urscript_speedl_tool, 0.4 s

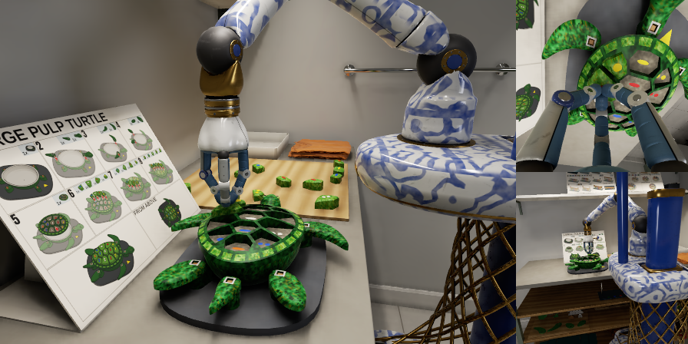R -60 229 591, 0 100 0, 90 0 -44, 1, tips 0 -9 147, 7 4 147, -8 4 147. Base. Camera 1149, 0 29 96, 100 1 0

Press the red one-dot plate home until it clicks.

speedl(in_tool([-0.001, 0.001, 0.030, 0.00, 0.00, 0.00]), a=5)
rq_move(255)
set_thumb([0.000, 0.009, -0.005])
set_index([-0.011, -0.007, -0.007])
set_middle([0.008, -0.005, -0.008])
set_base([0.000, 0.000, 0.000])
